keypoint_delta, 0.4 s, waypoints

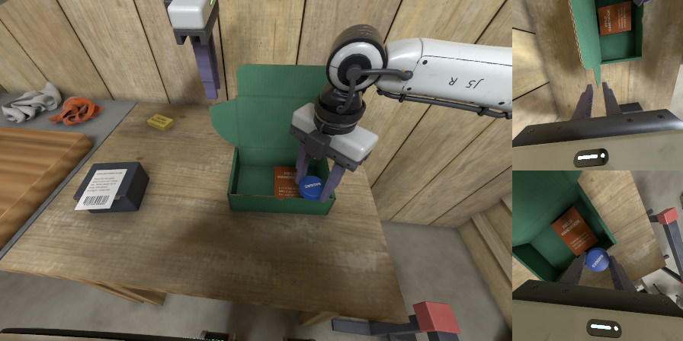R 122 364 265, 0 100 -1, 68 -1 -73, 55. L -93 227 427, 0 99 12, -5 12 -99, 24. Base. Camera 480, 0 76 65, 100 0 0

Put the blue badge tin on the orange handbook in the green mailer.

R453509553493499489504501514 L500500500 B500500500
